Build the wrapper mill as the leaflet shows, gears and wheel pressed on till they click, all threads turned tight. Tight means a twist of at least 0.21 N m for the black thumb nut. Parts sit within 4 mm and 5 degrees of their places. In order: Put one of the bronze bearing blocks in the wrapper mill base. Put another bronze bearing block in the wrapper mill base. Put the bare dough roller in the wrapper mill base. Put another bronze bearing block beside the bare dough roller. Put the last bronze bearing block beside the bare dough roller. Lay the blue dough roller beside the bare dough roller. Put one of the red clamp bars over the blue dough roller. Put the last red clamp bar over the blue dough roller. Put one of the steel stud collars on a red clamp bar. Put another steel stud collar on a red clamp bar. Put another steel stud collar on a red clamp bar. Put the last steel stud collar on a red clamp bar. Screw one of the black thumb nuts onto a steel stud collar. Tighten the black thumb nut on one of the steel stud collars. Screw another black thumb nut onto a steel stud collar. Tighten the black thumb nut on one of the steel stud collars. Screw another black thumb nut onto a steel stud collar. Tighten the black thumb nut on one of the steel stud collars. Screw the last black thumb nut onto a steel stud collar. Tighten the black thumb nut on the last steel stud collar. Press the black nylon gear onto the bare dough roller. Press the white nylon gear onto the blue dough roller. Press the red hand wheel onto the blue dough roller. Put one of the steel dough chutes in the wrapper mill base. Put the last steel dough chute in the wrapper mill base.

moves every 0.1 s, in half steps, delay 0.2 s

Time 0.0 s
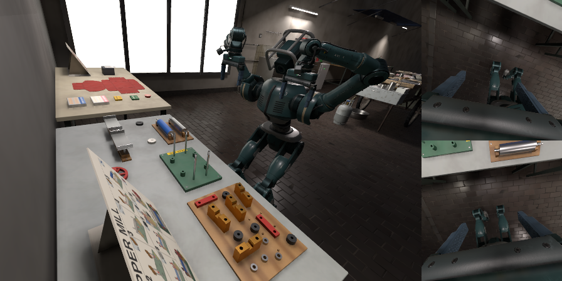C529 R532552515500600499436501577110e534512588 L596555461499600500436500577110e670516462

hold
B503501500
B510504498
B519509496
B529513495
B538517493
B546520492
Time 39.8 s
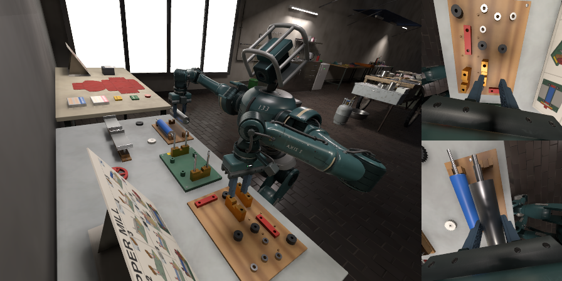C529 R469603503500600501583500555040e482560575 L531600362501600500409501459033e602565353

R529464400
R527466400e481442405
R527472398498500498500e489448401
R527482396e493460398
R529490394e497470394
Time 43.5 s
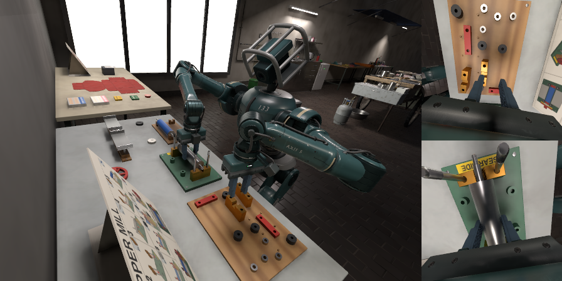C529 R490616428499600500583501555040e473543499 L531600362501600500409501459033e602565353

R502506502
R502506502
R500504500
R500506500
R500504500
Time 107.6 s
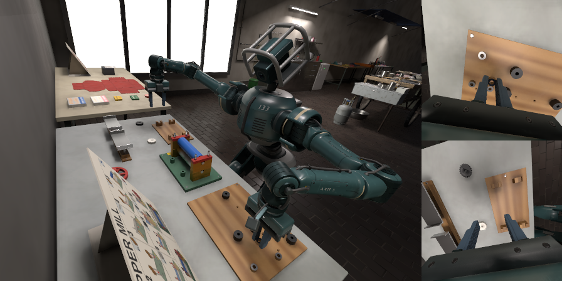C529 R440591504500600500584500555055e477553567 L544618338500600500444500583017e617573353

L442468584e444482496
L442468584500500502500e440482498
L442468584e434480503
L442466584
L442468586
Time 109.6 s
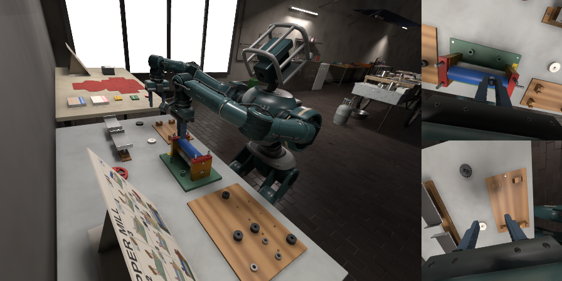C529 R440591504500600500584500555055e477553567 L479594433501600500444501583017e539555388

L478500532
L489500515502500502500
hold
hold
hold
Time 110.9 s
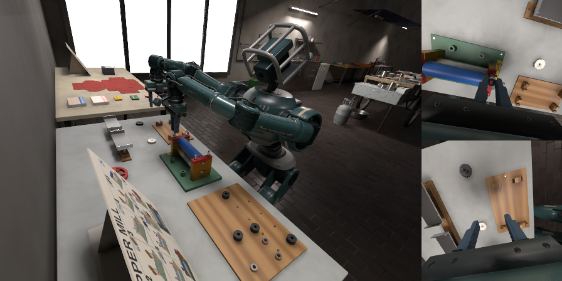C529 R440591504500600500584500555055e477553567 L471595443500600501444499583017e533555402

L500508500
L500510498
L500510498
L500510500
L500510500
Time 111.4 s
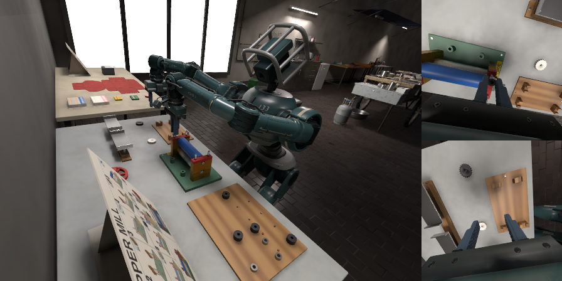C529 R440591504500600500584500555055e477553567 L471597443500600501444499583017e532556401

L500510500
L500510500
L500510500
L500510500
L500510500
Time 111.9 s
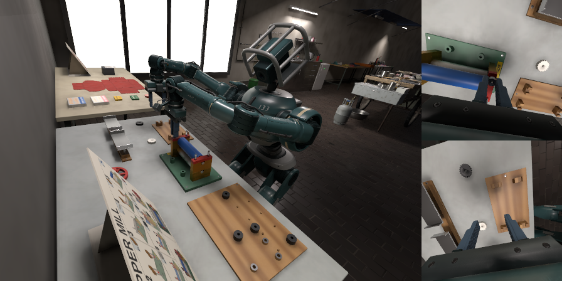C529 R440591504500600500584500555055e477553567 L471600443500600501444499583017e532558401

L500510500
L500508500
hold
hold
L500502500500500500511
L500500500
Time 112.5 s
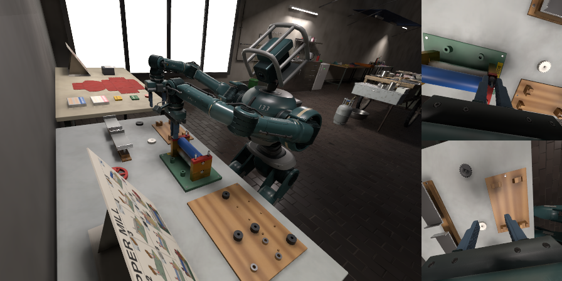C529 R440591504500600500584500555055e477553567 L471602443500600501444499583017e532559400

hold
hold
hold
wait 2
L500478500
L502458498
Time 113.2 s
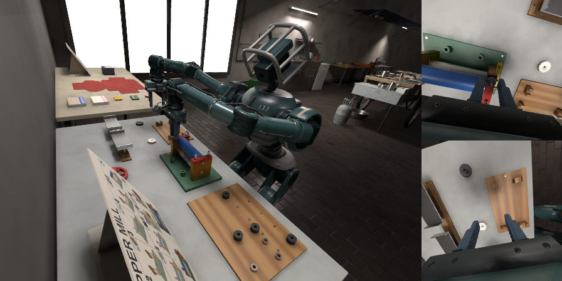C529 R440591504500600500584500555055e477553567 L471602443500600501444499583028e532559400

L509460487
L516474471
L530486444e526488448
L543496423e543494425
L550500414
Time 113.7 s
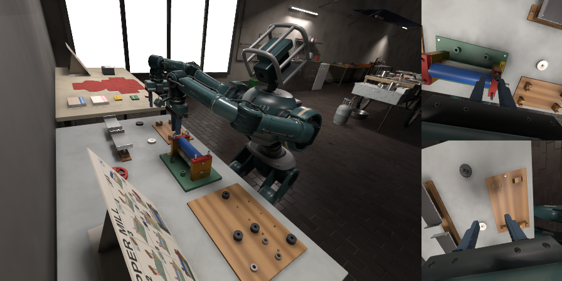C529 R440591504500600500584500555055e477553567 L474594438499600501444499583028e534556398

L552502410
L552502410498500498500
L552500410
L550500412e566504439
L550500410
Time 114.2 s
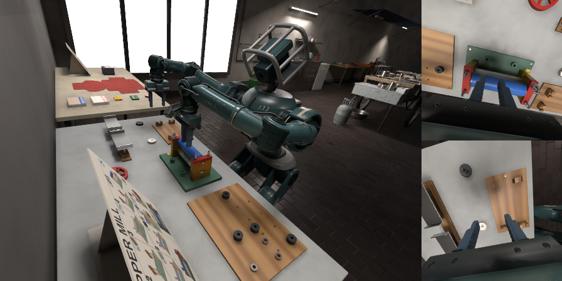C529 R440591504500600500584500555055e477553567 L488594414500600500444500583028e548556377

L550502412
L550508412e571502457
L550516412e574496463
L550524414e572506467
L550530416e570520469
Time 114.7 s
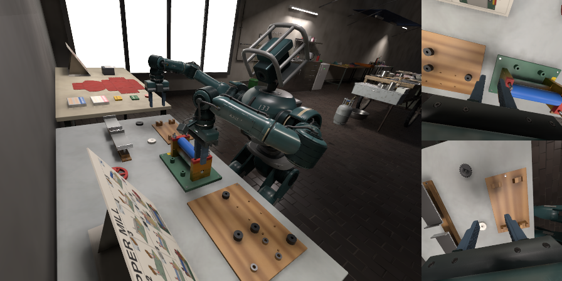C529 R440591504500600500584500555055e477553567 L502595390500600500444500583028e567558362

L548530416e564520475
L548528414
L548528414
L548530414
L550530414
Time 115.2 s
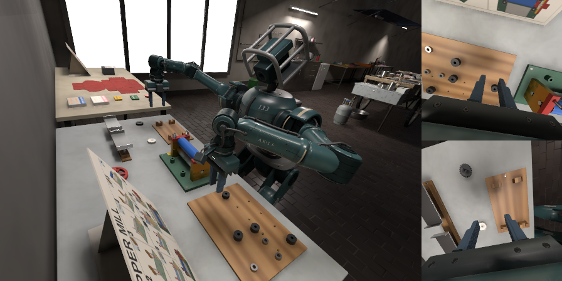C529 R440591504500600500584500555055e477553567 L516603366499600500444500583028e587562354

L550528416
L548528416
L548530416e542506499
L548530414500500498500
L545524423
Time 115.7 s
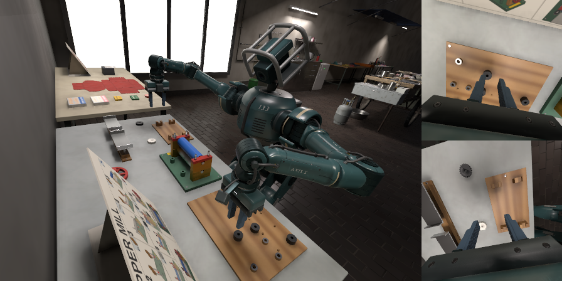C529 R440591504500600500584500555055e477553567 L530611342500600500444500583028e602568352

L538522435
L527516452
L518510469
L507504485
hold
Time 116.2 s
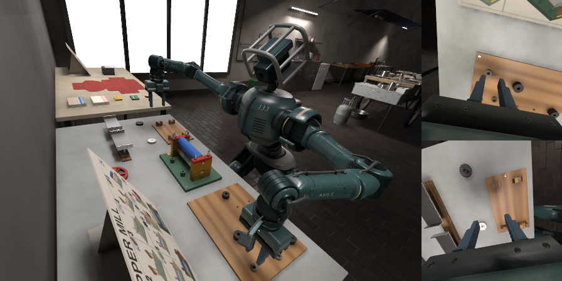C529 R440591504500600500584500555055e477553567 L540617325500600500444500583028e609570352

hold
L500500502
hold
hold
hold
L500516500
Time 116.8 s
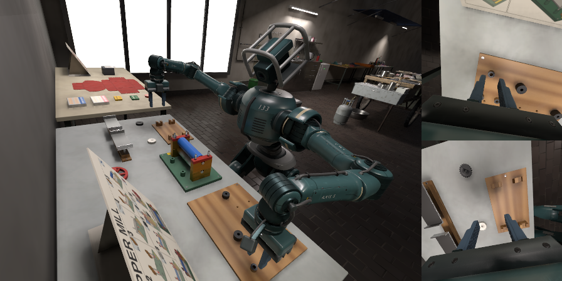C529 R440591504500600500584500555055e477553567 L541617324500600500444500583028e609571352

L502530500
L502536500
L502536500
L500528500
L500520500
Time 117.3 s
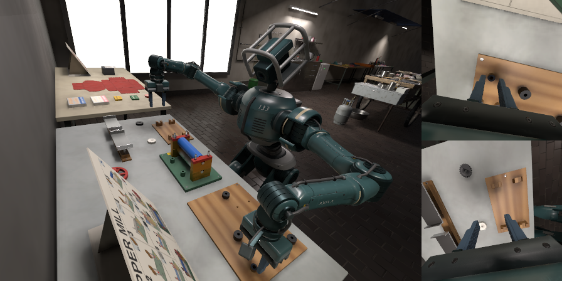C529 R440591504500600500584500555055e477553567 L541624324500600500444500583028e610572352

L500510500
hold
hold
L500500500500500500496
hold
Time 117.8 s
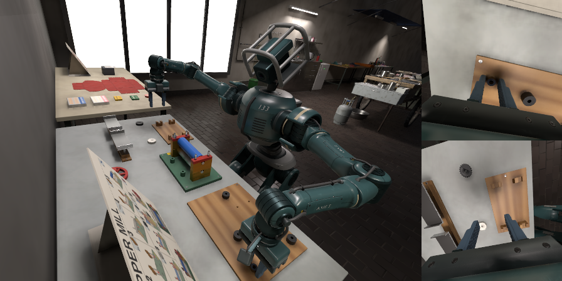C529 R440591504500600500584500555055e477553567 L541627324500600500444500583028e610574352

L500500500500500500496
hold
L500500500500500500496
hold
L500500500500500500496
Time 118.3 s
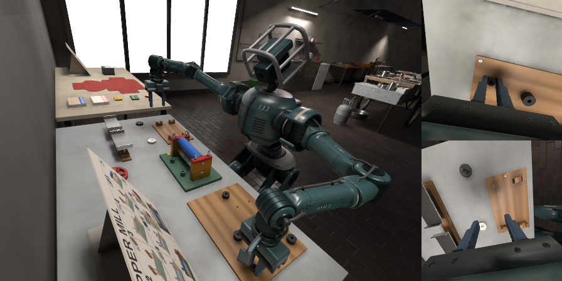C529 R440591504500600500584500555055e477553567 L541627324500600500444500583017e610574352

hold
L500500500500500500496
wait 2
L500480502
L496462506
L488460525
L479470548
L471474568e492486501
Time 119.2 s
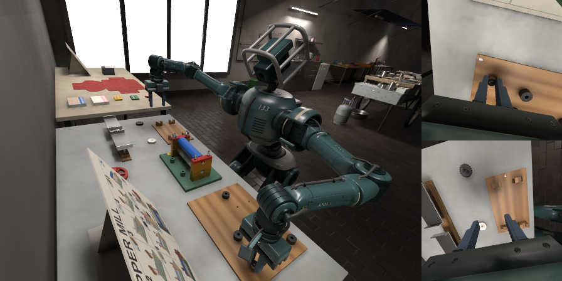C529 R440591504500600500584500555055e477553567 L541623324500600500444500583017e610573352

L462474583e480484499
L458474587e476486500
L460476589
L460476591
L458474591502500502500
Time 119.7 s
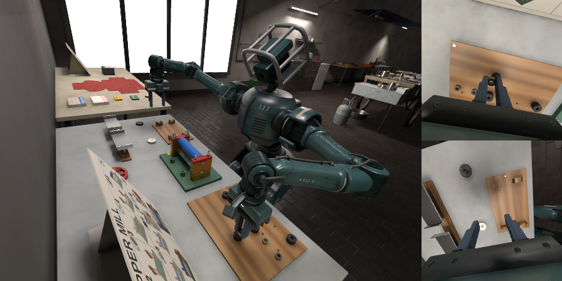C529 R440591504500600500584500555055e477553567 L532615343500600499444501583017e606569352

L460474589
L460474589
L460476589e443478510
L458476589e439474514
L460474589
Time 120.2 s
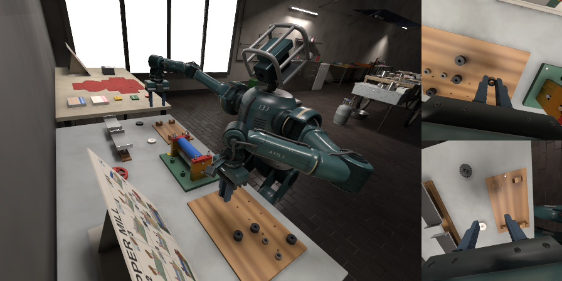C529 R440591504500600500584500555055e477553567 L521608368500600500444500583017e593566353

L460476589
L460476589
L458478591
L458482591e431474539
L458486591
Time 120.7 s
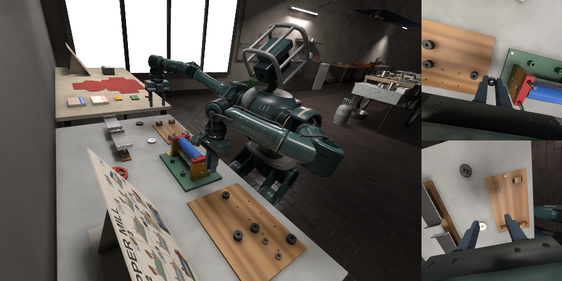C529 R440591504500600500584500555055e477553567 L510602393500600500444500583017e575560358

L460488589500500502500
L460490591
L458488593
L458488591
L460488591
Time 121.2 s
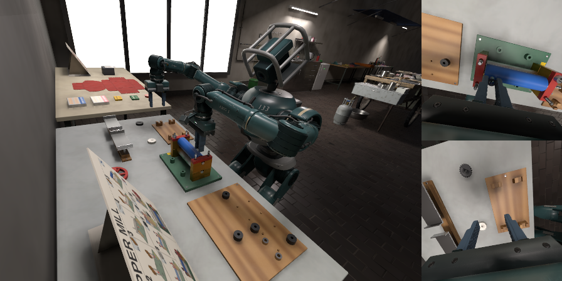C529 R440591504500600500584500555055e477553567 L498598418500600500444500583017e555555371

L460490589e449484572
L463492581e457484569
L469494570
L478494552
L486496533
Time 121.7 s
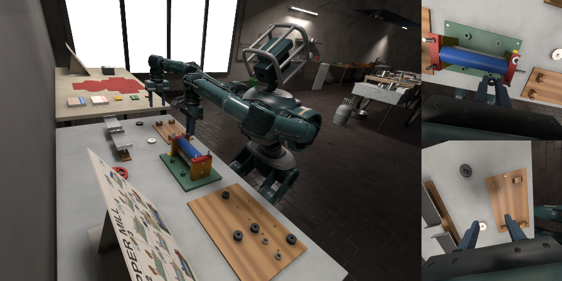C529 R440591504500600500584500555055e477553567 L487595443500600500444500583017e540551390

L493498515
hold
hold
hold
hold
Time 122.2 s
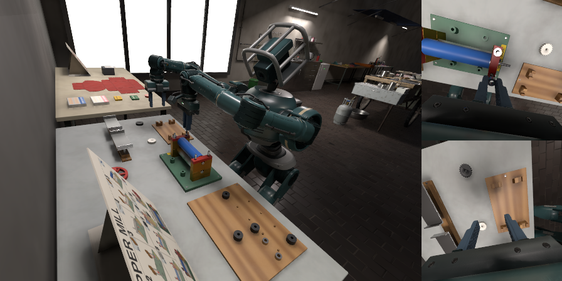C529 R440591504500600500584500555055e477553567 L483594451499600500444500583017e536551398

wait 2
L500502500
L500506500
L500508500
L500506500
L500506500
L500510500
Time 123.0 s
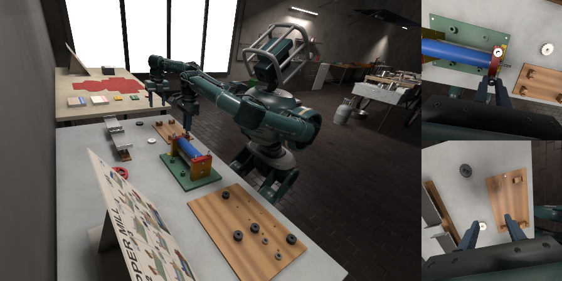C529 R440591504500600500584500555055e477553567 L483595451500600500444500583017e536551398

L500510500
L500510500
L500510500
L500510500
L500510500
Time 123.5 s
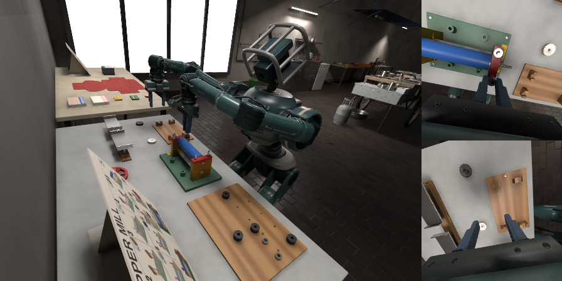C529 R440591504500600500584500555055e477553567 L483598451500600500444500583017e535552397

L500510500
L500510500
L500512500
L500512500
L500510500
